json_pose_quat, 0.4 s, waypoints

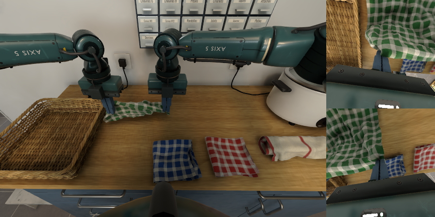R 470 -10 1041, 1 2 -100, -1 -100 -2, 2. L 461 180 1041, 0 -1 -100, -11 -99 1, 1. Base. Head 0 42. Camera 113 0 1359, 74 0 -67, 0 -100 0
{"right": {"position": [0.470, -0.010, 1.041], "rotation": [0.009, -1.000, 0.005, -0.003], "gripper": 0.002}, "left": {"position": [0.461, 0.180, 1.041], "rotation": [0.003, 0.998, -0.055, 0.001], "gripper": 0.001}, "base": [0.000, 0.000, 0.000], "head": [0.001, 0.733]}

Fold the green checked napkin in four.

{"right": {"position": [0.470, -0.044, 1.084], "rotation": [0.002, -1.000, 0.004, -0.002], "gripper": 0.000}, "left": {"position": [0.469, 0.145, 1.082], "rotation": [0.001, 1.000, -0.022, 0.000], "gripper": 0.000}}
